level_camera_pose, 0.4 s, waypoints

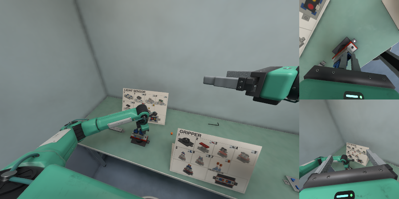R 201 130 255, -51 32 80, 86 11 51, 110. L -44 644 410, -1 100 0, 33 1 -94, 14. Base. Head 15 40. Camera 1636, 0 64 77, 100 0 0
R550532314449532580586511551110 L489661353499600500533501406014 B500500500 E500500

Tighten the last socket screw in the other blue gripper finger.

L489661351500600501453500412000
